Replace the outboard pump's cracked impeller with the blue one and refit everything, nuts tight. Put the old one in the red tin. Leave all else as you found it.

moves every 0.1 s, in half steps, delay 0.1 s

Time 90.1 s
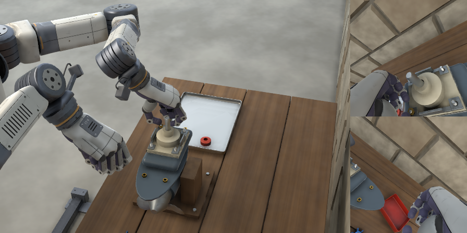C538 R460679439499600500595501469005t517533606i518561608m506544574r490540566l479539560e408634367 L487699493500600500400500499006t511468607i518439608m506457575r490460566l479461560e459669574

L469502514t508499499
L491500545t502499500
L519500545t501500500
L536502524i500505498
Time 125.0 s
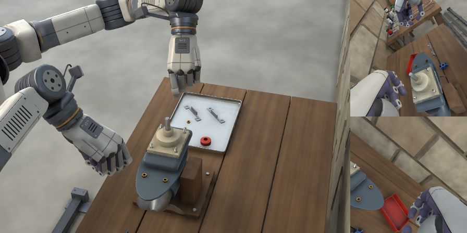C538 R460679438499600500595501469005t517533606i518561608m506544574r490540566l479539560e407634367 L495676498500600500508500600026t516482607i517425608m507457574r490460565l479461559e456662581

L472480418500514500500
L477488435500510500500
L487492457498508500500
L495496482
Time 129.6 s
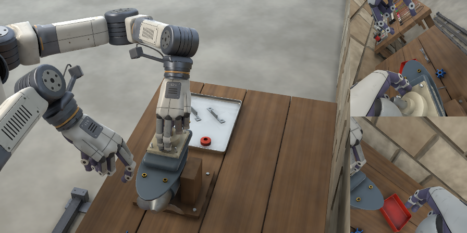C538 R460679438499600500595501469066t515506624i524587626m506588625r490540566l479539560e407634367 L491695483500600500517500599066t515494625i524412626m506413625r490460566l479461560e459671574

Li500504500m500505500
Lt500496500i500504500m500505500
Lt500496500i500504500m500505500
Lt500496500i500504500m500505500
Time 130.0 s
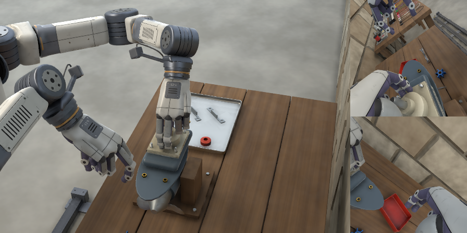C538 R460679438499600500595501469066t515506624i524587626m506588625r490540566l479539560e407634367 L491695483500600500517500599055t515488624i524418626m506419626r490460566l479461560e459671574

Lt500496500i500505500m500501500
Lt500501500i500505500
Li500501500
Lt500496500i500501500m500503499l500500499
Lt500490499i499504499m500505499r500500497l500500497
Lt500487499i499506499m500507499
Ll501500497
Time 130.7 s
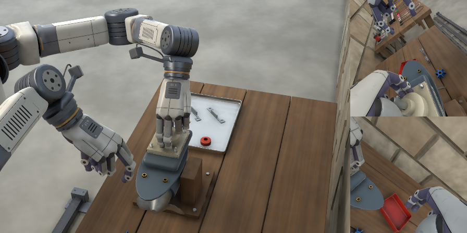C538 R460679438499600500595501469066t515506624i524587626m506588625r490540566l479539560e407634367 L491695483500600500517500599051t515487624i524421625m506420625r491460564l479461558e459671574

Li500507500m500507499r500500497l501499498
Ll501499498
Lt501488499r500500497l500500498
Li499506499r500500497l500500498
L500494500
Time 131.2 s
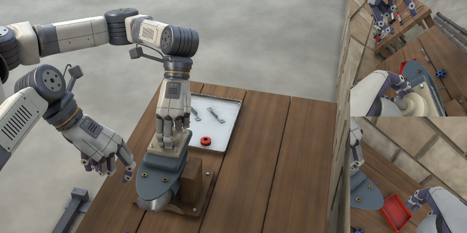C538 R460679438499600500595501469066t515506624i524587626m506588625r490540566l479539560e407634367 L491695483500600500517500599051t515487624i524421626m506421625r491460561l479460555e459671574

L500486500r499499497l500499498
L500470500
R500500502 L500456500
R509498515 L500440500r500499499l500499498
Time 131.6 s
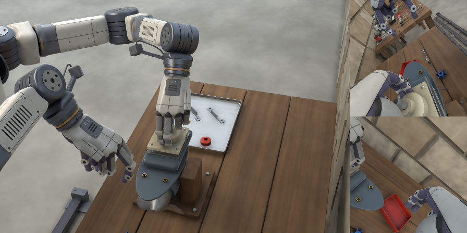C538 R460679438499600500595501469066t515506624i524587626m506588625r490540566l479539560e407634367 L491690483500600500517500599051t515487624i524421626m506421625r490459558l479459552e460668573

R522498532 L500426500e503458490
R538496553 L500420502
R549494571 L500418504r500499499
R554492580 L510438529
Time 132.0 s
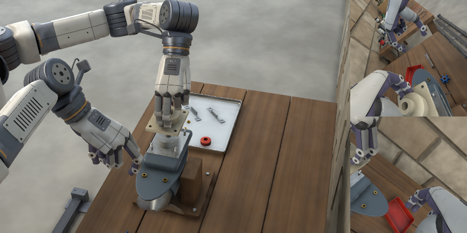C538 R466678447499600500595501469066t515507624i524587626m506588625r490540566l479539560e417632377 L491674483500600500517500599051t515487624i524422625m506421625r490458557l478458551e461659570

R556494584 L523466565
R558494586 L528488590
R560494588 L531500598e477504550
R556492582 L533506596e477504546
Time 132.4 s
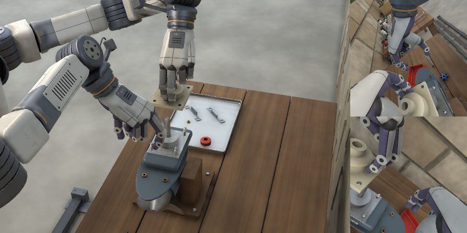C538 R479677465499600500595501469066t515507624i524587626m506588625r490540566l479539560e428630396 L495668498500600499517501599051t515487624i524422625m506421625r490458556l478458551e457659578

R552494577500500498500 L531508592e481502539
R543496563 L530508588
R534496550 L528510586
R520498529 L523510573
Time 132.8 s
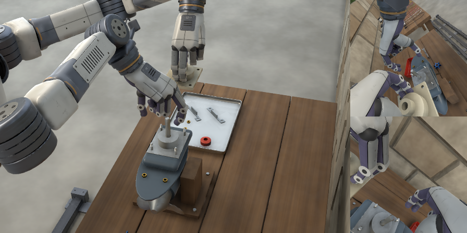C538 R489676481499600500595501469066t515507624i524587626m506588625r490540566l479539560e434630412 L502669518500600499517501599051t515487624i524422625m506421625r490458556l478458551e453660586

L518504555
L510502531
hold
hold
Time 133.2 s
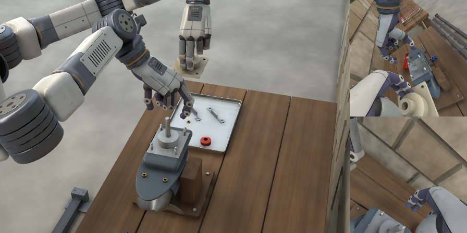C538 R491675483500600500595500469066t515507624i524587626m506588625r490540566l479539560e434630414 L505670529500600499517501599051t515487624i524422625m506421625r490458556l478458551e451661588

hold
hold
R500520500
R502544500
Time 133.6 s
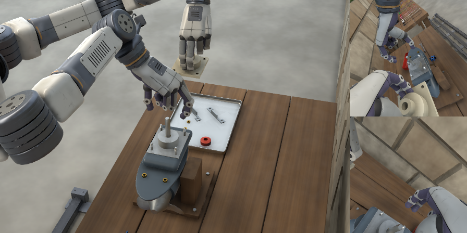C538 R490677483500600500595500469066t515507624i524587626m506588625r490540566l479539560e435631413 L505670529500600500517500599051t515487624i524422625m506421625r490458556l478458551e451660588

R502558502
R502560502 L502500500
R502560502
R500552500
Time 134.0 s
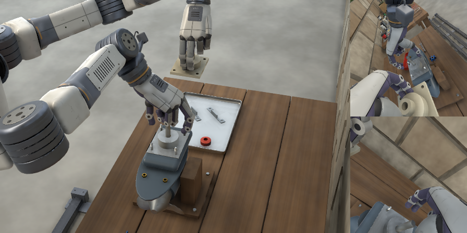C538 R491690484500600500595500469066t515507624i524587626m506588625r490540566l479539560e437636413 L505670529500600500517500599051t515487624i524422625m506421625r490458556l478458551e451660587

R498540500
R500526500
R500514500
R500508500
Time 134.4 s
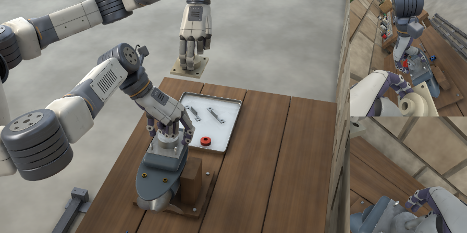C538 R491696484500600500595500469066t515506624i524587626m506588625r490540566l479539560e438639413 L505670529500600500517500599051t515487624i524422625m506421625r490458556l478458551e451660587

hold
hold
R500500500
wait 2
Rt500506500i500496500m500495500
hold
Ri500496500m500495500
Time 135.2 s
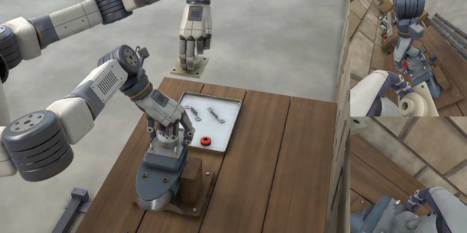C538 R491697484500600500595500469061t515509624i524585626m506586625r490540566l479539560e438640413 L505670529500600500517500599051t515487624i524422625m506421625r490458556l478458551e451660587

Rt500504500i500495500m500495500
Rt500504500i500495500m500495500
Rt500504500i500495500m500495500
Rt500504500i500495500m500495500
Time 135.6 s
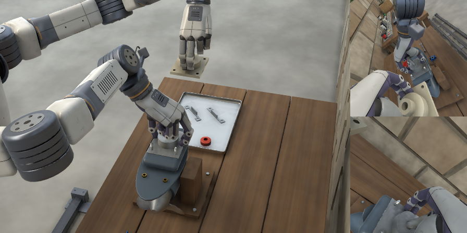C538 R491697484500600500595500469050t515514624i524580626m506579625r490540566l479539560e438640413 L505670529500600500517500599051t515487624i524422625m506421625r490458556l478458551e451660588

Rt500504500i500495500m500495500
Rt500499500i500495500m500499500
Rt500501500i500499500
Rt500506499i500498499m500498499r500500499l500500499
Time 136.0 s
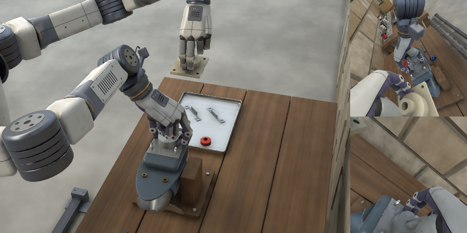C538 R491697484500600500595500469046t515514624i524575626m506577625r490540566l479539560e438640413 L505670529500600500517500599051t515487624i524422625m506421625r490458556l478458551e451660588

Rt501511499i500497499m500496499r500500497l500500497
Rt501513499i499495499m500494499l501500497
Rr500500497
Ri499494500m500493499r500500497l501501497
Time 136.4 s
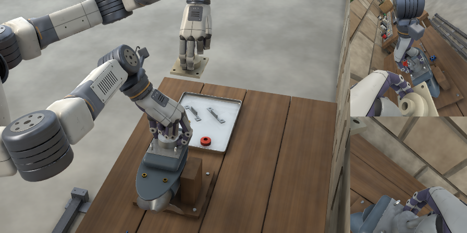C538 R491697484500600500595500469044t515517624i524575625m506576625r490540564l479539557e438640413 L505670529500600500517500599051t515487624i524422625m506421625r490458556l478458551e451660588

Ri500494499
Rr500500497
Rt500512498r500500497l500500498
hold
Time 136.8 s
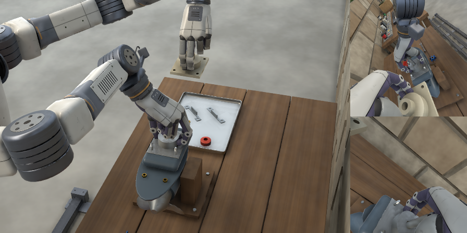C538 R491697484500600500595500469044t515516625i524575625m506576625r491540560l479540554e438640413 L505670529500600500517500599051t515487624i524422625m506421625r490458556l478458551e451660587

R500496500r499501497l500500498
R500488500
R500476500
R500462500t501512498r500501499l500501499
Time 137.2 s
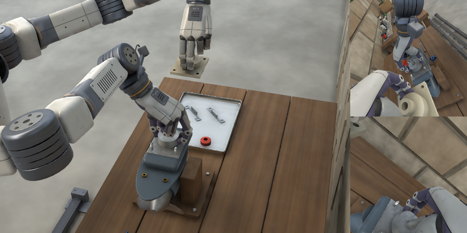C538 R491694484500600500595500469044t515517624i524575625m506576625r490541557l479540552e437638413 L505670529500600500517500599051t515487624i524422625m506421625r490458556l478458551e451660587

R500446500
R500432500
R498428500r500501499l500501499
R500426500
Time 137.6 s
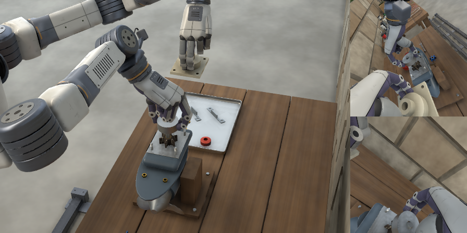C538 R491681484500600500595500469044t515516624i524575625m506576625r490542557l478541551e435632414 L505670529500600500517500599051t515487624i524422625m506421625r490458556l478458551e451660587

R493442482 Lt500488498r500499500
R482470451
R474498424
R472522412
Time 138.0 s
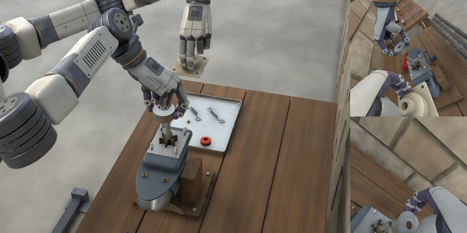C538 R488673474500600500595500469044t515517624i524575625m506576625r490542556l478542551e431629405 L505670529500600500517500599051t515487624i524422625m506421625r490457556l478458551e451660588

R472540414
R472552422
R477562431
R484570447
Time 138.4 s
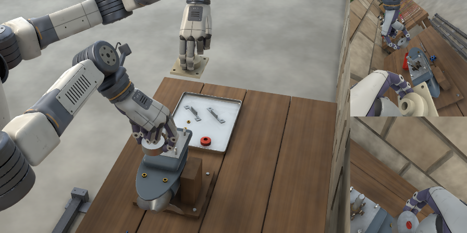C538 R482684457500600500595500469044t515517624i524575625m506576625r490542556l478542551e426634387 L505670529500600500517500599051t515487624i524422625m506421625r490457556l478458551e451660588

R487572461
R492560474
R497546486
R500536496
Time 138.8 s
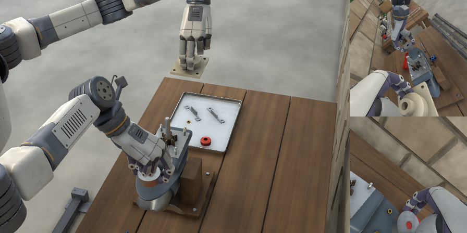C538 R481697451500600500595500470044t515517624i524575625m506576625r490542556l478542551e425641381 L505670528500600500517500599051t515487624i524422625m506421625r490457556l478458551e451660588

R500528498
R500520500
R500512500
R498508500
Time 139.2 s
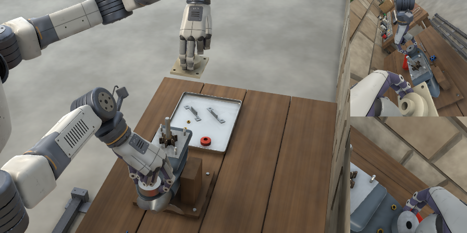C538 R481702450500600500595500469044t515517624i524575625m506576625r490542556l478542551e425644381 L505670529500600500517500599051t515487624i524422625m506421625r490457556l478458551e451660588

hold
hold
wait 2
R502500500t501506499i499497500m500497499
Rt500499500i500499500m500499500
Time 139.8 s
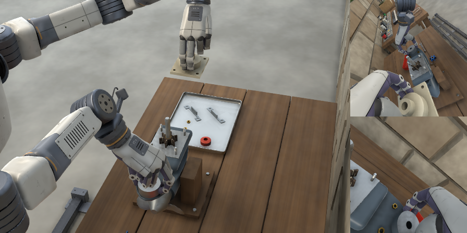C538 R480702450500600500595500469044t515516624i524575625m506576625r490542556l478542551e425644381 L505670529500600500517500599051t515487624i524422625m506421625r490457556l478458551e451660587

Rt500498500i500502500m500502500
Rt500496500i500504500m500504500
Rt500493500i500509500m500509500r500499502l500499501
Rt500494500r500498506l501497503
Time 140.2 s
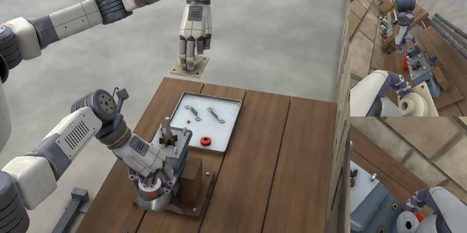C538 R481703450500600500595500469053t515512624i524579625m506580626r490542556l478542551e425644381 L505670529500600500517500599051t515487624i524422625m506421625r490457556l478458551e451660587

Rt500497500m500504500r500499505l501498505
hold
Rr500500502l500500502
Rr500500502l500500503
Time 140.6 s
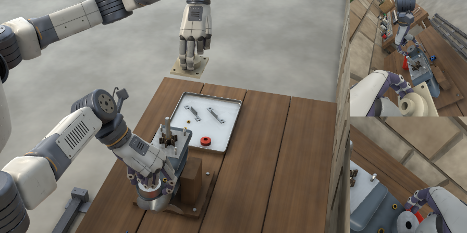C538 R481703450500600500595500469060t515509624i524584625m506584626r490540562l479539556e425644381 L505670529500600500517500599051t515487624i524422625m506421625r490457556l478458551e451660587

R498496500
R498488500r500500502l500500503
R500476500r500500502
R500462500r500500502
R503452508r500500502
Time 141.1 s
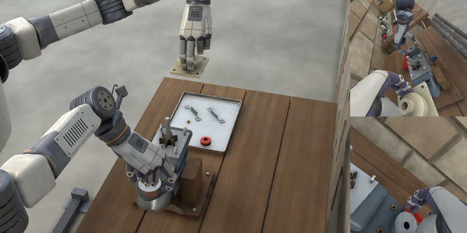C538 R480699451500600500595500469060t515509624i524584625m506584626r490540564l478539559e425641381 L505670529500600500517500599051t515487624i524422625m506421625r490457556l478458551e451660588

R507446520
R511442535
R513432547
R518434559
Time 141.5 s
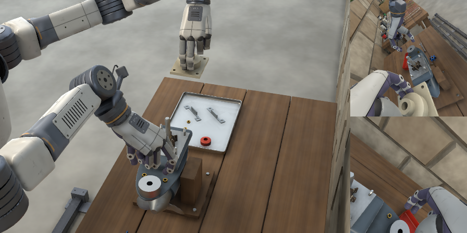C538 R482688455500600500595500469060t515509624i524584625m506584626r490540566l478539559e426637385 L505670528500600500517500599051t515487624i524422625m506421625r490457556l478458551e451660587

R523446573
R526464580
R528482584
R525494574
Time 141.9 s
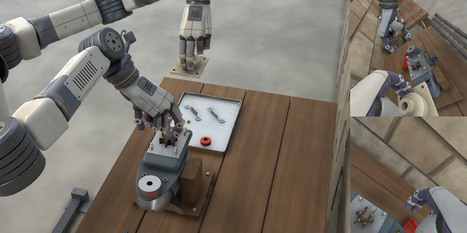C538 R487676472499600500595501469060t515509624i524584625m506584626r490540566l478539559e432630405 L505670529500600500517500599051t515487624i524422625m506421625r490457556l478458551e451660587

R520496559
R513498539
hold
R500500502
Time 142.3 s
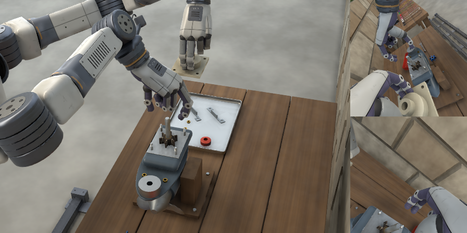C538 R490675483499600500595501469060t515509624i524584625m506584626r490540566l478539559e434630413 L505670529500600500517500599051t515487624i524422625m506421625r490457556l478458551e451660587

hold
hold
Lt502488499m500507498
hold
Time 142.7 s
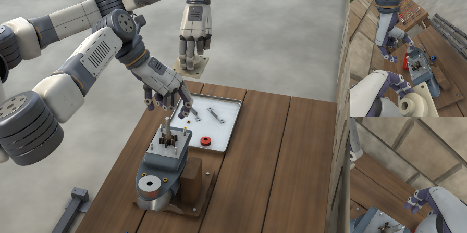C538 R491675483500600500595500469060t515509624i524584625m506584626r490540566l478539559e434630414 L505670528500600500517500599051t515487624i524422625m506421625r490457556l478458551e451660587

R500506500500496500500t500506500i500495500m500495500
R502518500500488500500
R502532502500482500500i500495500m500495500
R500544504500478498500t500504500i500496500m500496500
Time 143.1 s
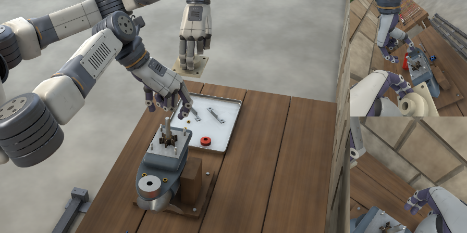C538 R491678484500600500597500475051t515513624i524580625m506580626r490540566l478539559e435633412 L505670529500600500517500599051t516487624i524422625m506422625r490457556l478458551e451660588

R500546504500476498500t500504500i499498500m500498499r500500499 Lt499487499m500506499
R500542502500476500500t500502500i500498500m500498500r499500500
R500542502502484500500t500503500i500498500m500497500
R500548500502492500500t499500500i500499500m501500500r500500501
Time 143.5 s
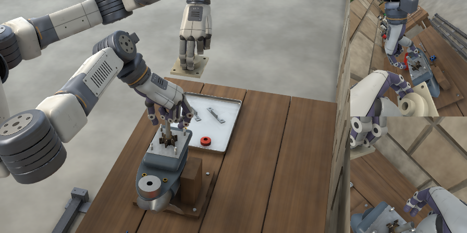C538 R491687484500600500600500492045t515517624i524577625m506577625r490540566l478539559e436638407 L505670529500600500517500599051t515487624i524422625m506421625r490457556l478458551e451660588

R500544500500498500500
R502532500t500499500i500501500m500501500
R500520502
R500512500
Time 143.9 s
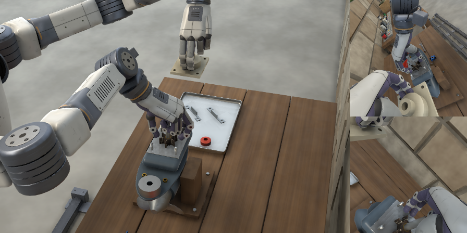C538 R491696484500600500600500494045t515517624i524577625m506577625r490540566l478539559e437642407 L505670529500600500517500599051t515487624i524422625m506421625r490457556l478458551e451660588

hold
hold
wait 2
Rt500505500i500495500m500495500
hold
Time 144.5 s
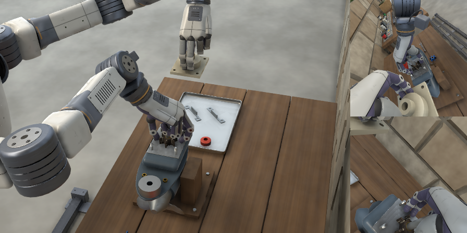C538 R491697484500600500600500494043t515517624i524576625m506576625r490540566l478539559e437642407 L505670529500600500517500599051t515487624i524422625m506421625r490457556l478458551e451660587

Rt500505500i500495500m500495500
Rt500504500i500495500m500495500
Rt500504500i500495500m500495500
Rt500504500i500495500m500495500
